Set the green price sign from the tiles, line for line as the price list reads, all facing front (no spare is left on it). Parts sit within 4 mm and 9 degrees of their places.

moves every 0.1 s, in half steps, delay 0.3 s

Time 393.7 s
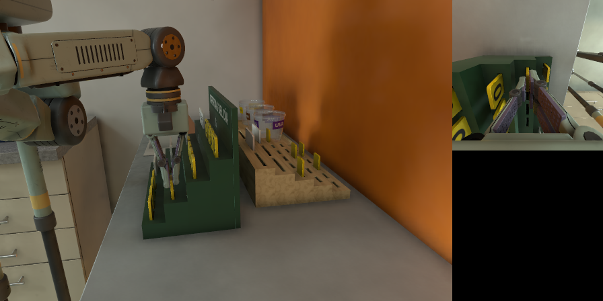C518 R470566405500600500401500484004e405512343

hold
R500500500500500500510
hold
hold
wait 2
R500498500
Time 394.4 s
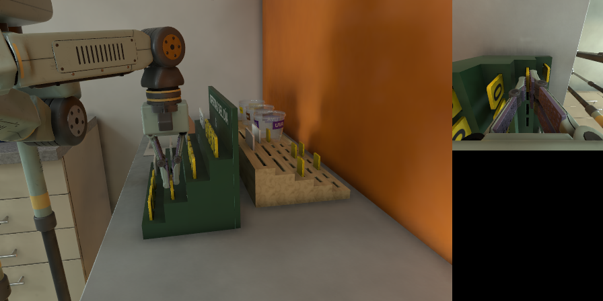C518 R470566405500600500401500484009e405512343

R500492500
R500478500
R500460502500498500500
R502438502500490500500
R507422508500478500500
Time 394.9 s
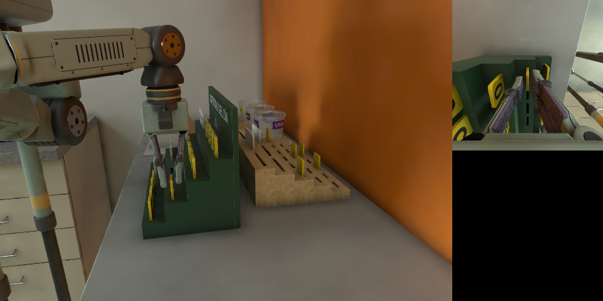C518 R470564405500600500401500484016e405512343

R513410515500460500500
R521406525500446500500
R534410534500438500500e582482517
R544420542498434500500e595482524
R550436545498436500500e598484531
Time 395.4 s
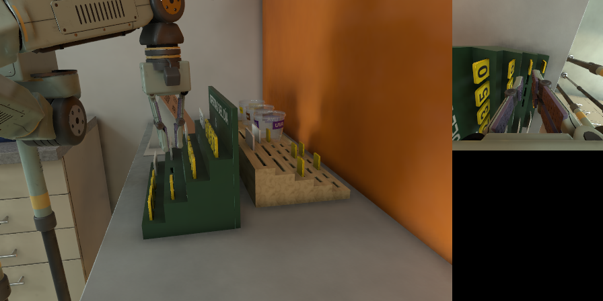C518 R472545407501600500407501463016e408507345

R555446548500436500500
R561454552500436500500
R563464550498438500500
R565472552498434500500
R565480550500436498500e563482550
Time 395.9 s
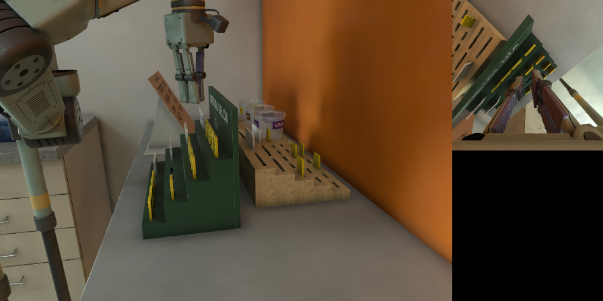C518 R483527417501600500439501420016e432502352

R567484551500436498500e557482551
R567490549500438498500
R567496549500438498500
R570502547498438498500e560508556
R570504547498436498500e552504556
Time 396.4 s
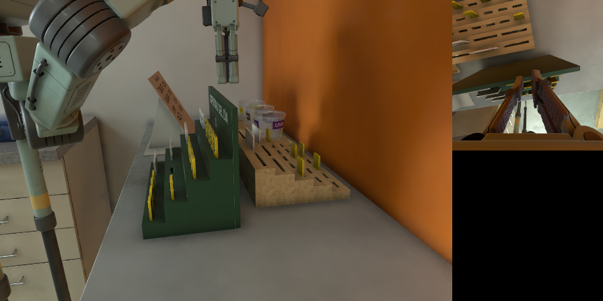C518 R502519432500600500501500400016e453499365

R570508547500436498500e549506557
R572514548500436498500e547510557
R574520546498436498500
R574524546498436498500
R572528546500438498500
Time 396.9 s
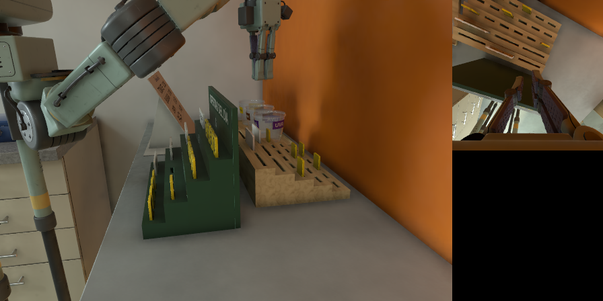C518 R521520445500600500556500417016e470500381

R574534546501436496500
R576542547499436496500
R576550545498438498500
R574556544498438498500
R569562541501444496500
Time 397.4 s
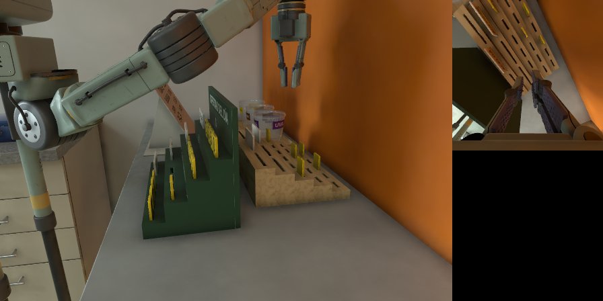C518 R541527458501600500593499463016e482505399

R560566535501454496500
R544562526498474498500
R529554516
R515542507
R504530499
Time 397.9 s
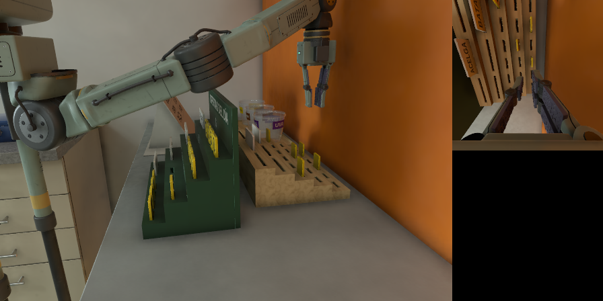C518 R558542469501600500599499512016e489512417

R500516498
R500506500502500498500
hold
hold
hold
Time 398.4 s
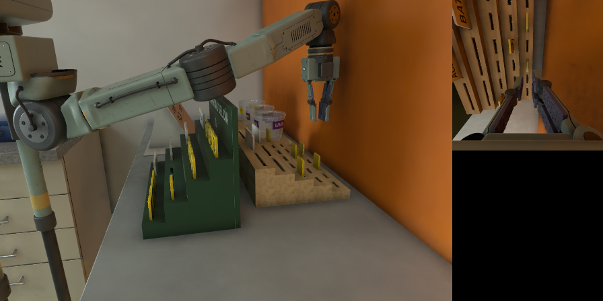C518 R561551470502600500599498513016e491517419

Re496484499
Re490466498
Re486456499
Re485456503
Re485456505
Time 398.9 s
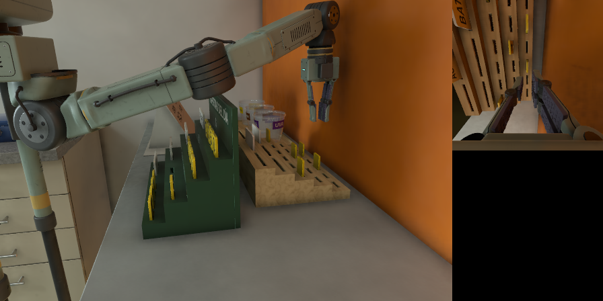C518 R561551470502600500599498513016e490516418

Re486460509
Re485460513
Re485462515
Re484462517
hold
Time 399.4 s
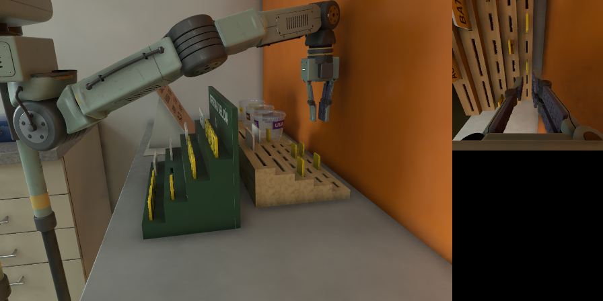C518 R561551470502600500599498513016e486505419

Re495488505
hold
hold
R500514500
R500530498e513520486
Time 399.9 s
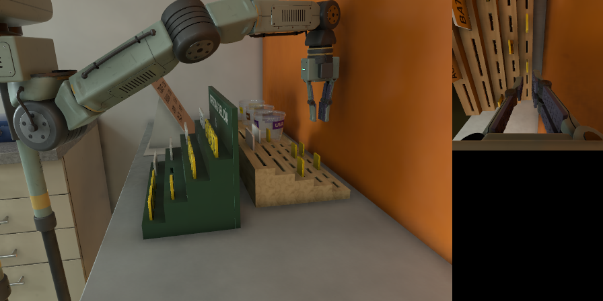C518 R561551470502600500599498513016e483497422

R500544498e517534477
R500552498e517538477
R500560500e519544477
R500564500e518540481
R500560500500498500500e512532484
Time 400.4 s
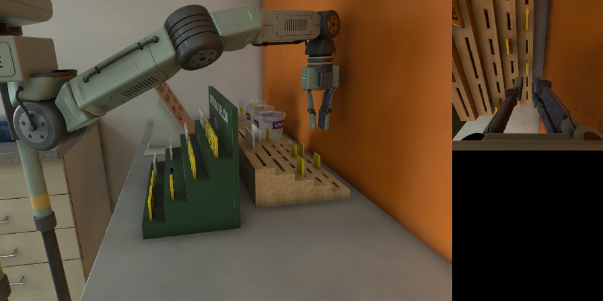C518 R561556470502600500599498513016e485501419

R500550500
R500542500
R500536500
R500526500
R500516500
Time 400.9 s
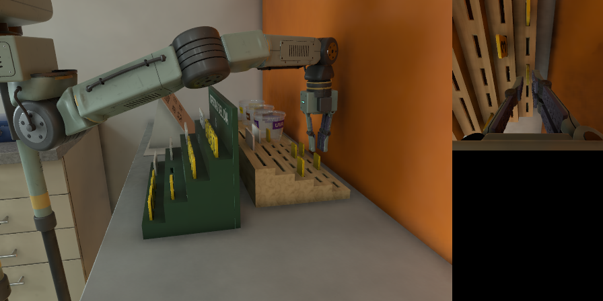C518 R561573470502600500599498514016e488510415

R500508500
hold
hold
hold
R500500500500500500484
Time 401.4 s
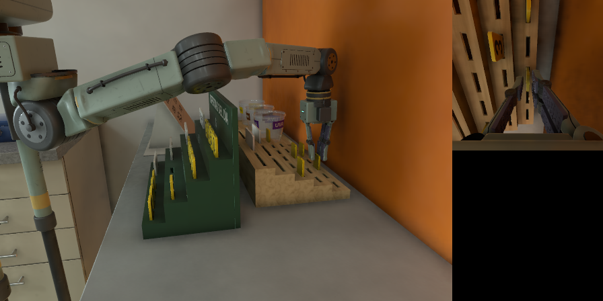C518 R561578470502600500599498514016e489513414

hold
hold
hold
hold
hold
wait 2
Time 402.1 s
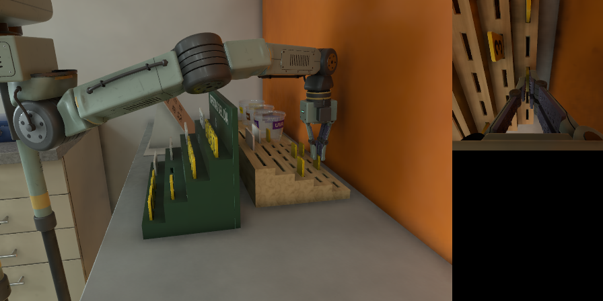C518 R561578470502600500599498514005e489513414

R500498500
R500496500
R500486500
R500470500
R500448500
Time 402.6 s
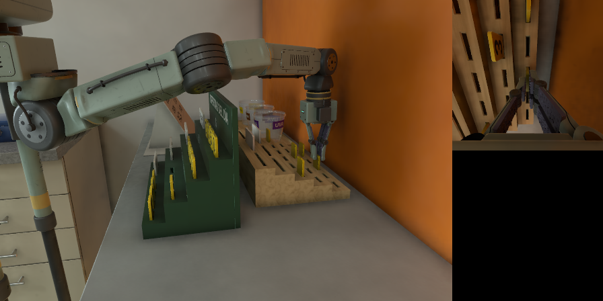C518 R561578470502600500599498514004e489513414

R500430500
R492426498500502502500
R480436496498506502500e489480494
R465434491500522500500e488484471
R448422483500544500500e478474457
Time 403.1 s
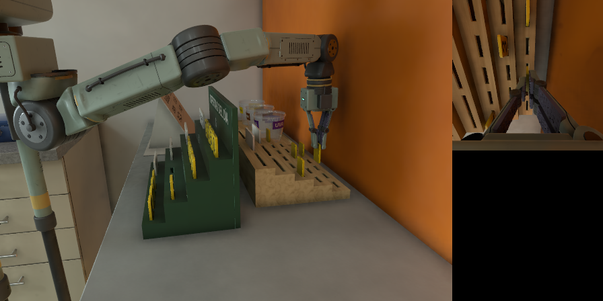C518 R561568470502600500599498514004e488509415

R437412477500560502500e473468453
R434416476502564502500e475476452
R434424474502564502500e473478451
R433430469502566502500e473478455
R433438469502566502500e472478459
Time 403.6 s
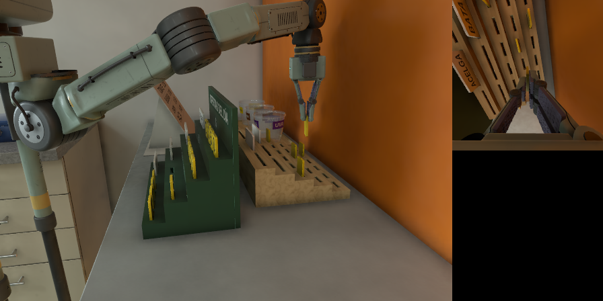C518 R550547466502600500599498485004e483502407

R435442468500566502500e466474460
R433446468500564502500e468482458
R434452466502564502500e464482458
R432456463501566504500e462484457
R431460461501566504500e462486457
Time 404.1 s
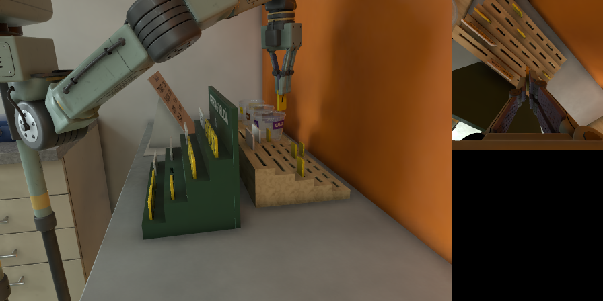C518 R532529459502600500573498431004e474495394

R429466460500566502500e452480455
R429472460500564502500e452486455
R427476458502564502500e453494453
R428484454502564502500e441490451
R426492452502566502500e441496451
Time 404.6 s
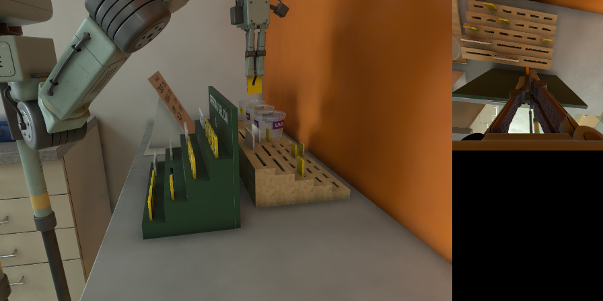C518 R516518450502600500527499404004e463490382

R426498452501564504500e448512448
R429510450501564504500e462532447
R427522448500566502500e461540443
R429534448500564502500e453540443
R431548451502566502500e438538444
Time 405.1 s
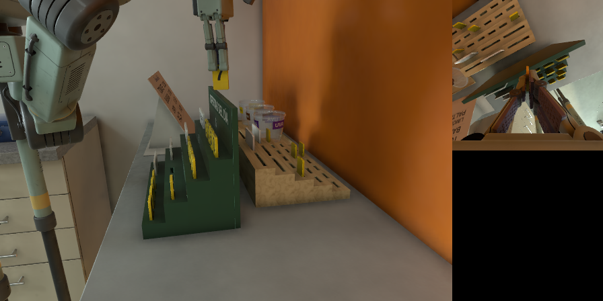C518 R494513437502600500463501407004e448490368

R438564454501566504500e423532449
R447578458499566504500e413524455
R456590466500562502500
R468598475502556500500
R481596484502542500500
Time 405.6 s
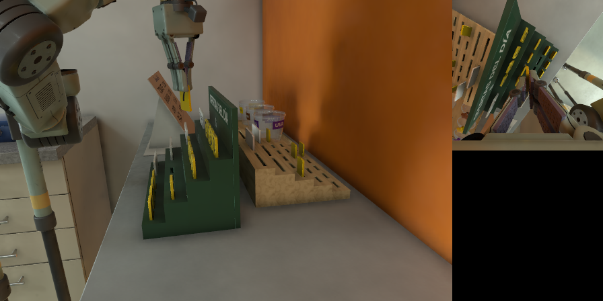C518 R476524423501600500417501445004e433500353

R489584492500520500500
R495570497
R498556498e502530488
R500542498
R500530500
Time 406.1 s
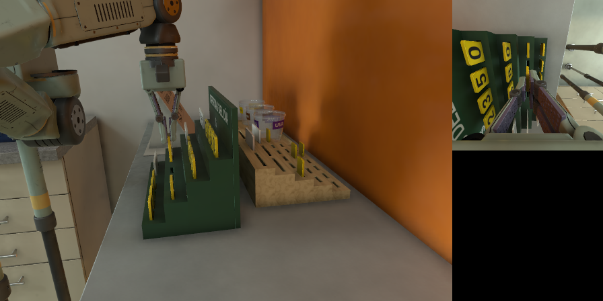C518 R469549417500600499401500484004e417506346

R500518500
R500506500
hold
hold
R500500500
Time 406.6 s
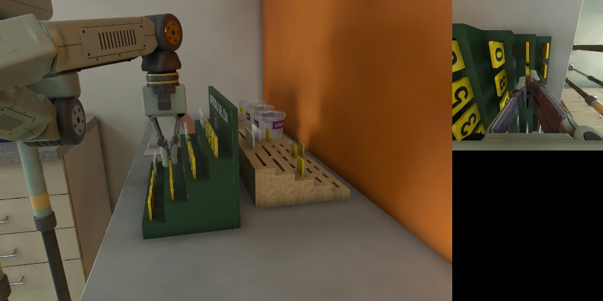C518 R468559417500600499401500484004e417511344

R500504500502500500500
R500508500
R500510500
R500510502
R500510502
R500512500
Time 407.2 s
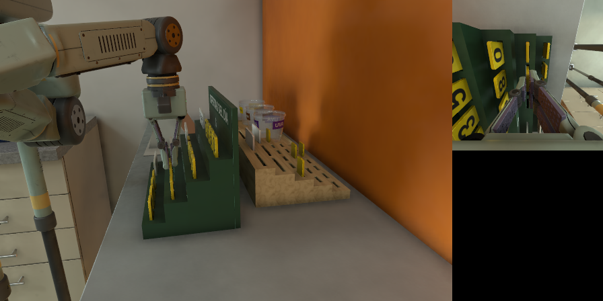C518 R468561417500600500401500484004e417512344

R500512500
R500512500
R500510500
R500510500
R500512500
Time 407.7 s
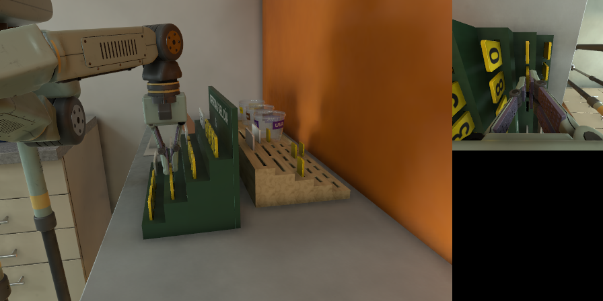C518 R468564417500600500401500484004e417513344

R500510500
R500500500
hold
hold
hold
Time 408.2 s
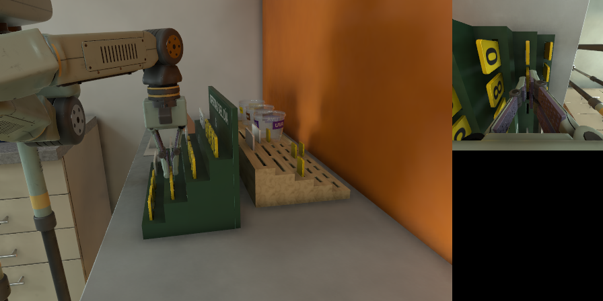C518 R468566417500600500401500484004e417513343

hold
hold
R500500500500500500510
hold
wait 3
R500498500
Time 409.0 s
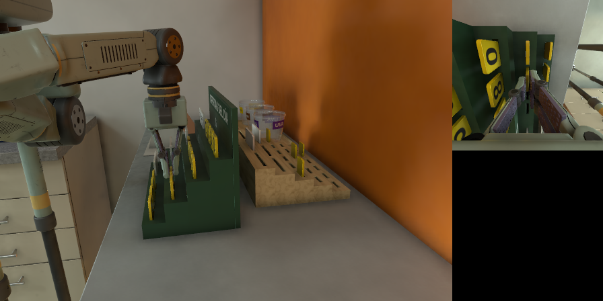C518 R468566417500600500401500484009e417513343

R500492500
R500478500
R500462500500498500500
R503440507500490500500
R506426518500478500500
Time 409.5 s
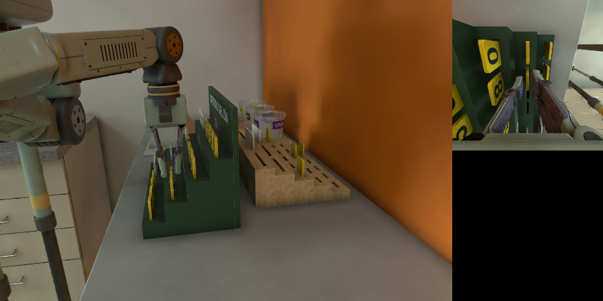C518 R468564417500600500401500484016e417513343

R512418531500460500500
R519418545500444502500e576478526
R526424552500436502500e591482534
R529432555500436500500e592484540
R533442556500436500500
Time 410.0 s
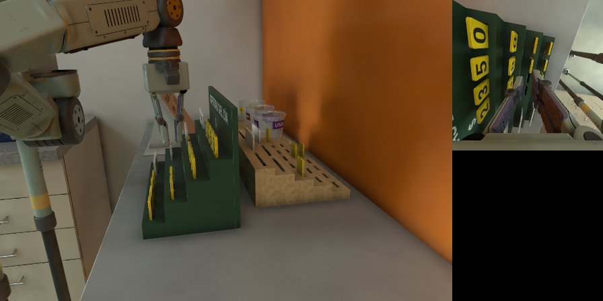C518 R470546422501600500407501463016e421507346

R535450556500436500500
R541458558500436500500
R543462556500438498500
R543466556500438498500
R545472557500438498500e561490560
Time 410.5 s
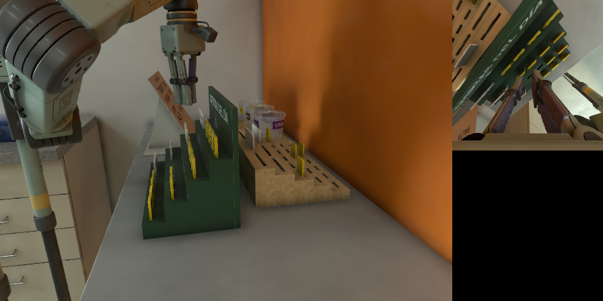C518 R478530435500600500439500421016e445502358

R549476557500438498500e547482559
R550480555500438498500e548490561
R550484553500438498500
R554488554500436498500
R554492554500438498500e540500562
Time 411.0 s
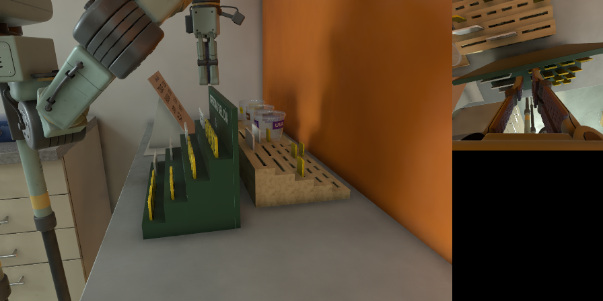C518 R491521452500600500499500400016e463500373

R554496554500438498500e530492560
R554498552500440498500e528494559
R558502553500438498500e528498561
R560508556500436498500e528502563
R562512556501438496500e526506563
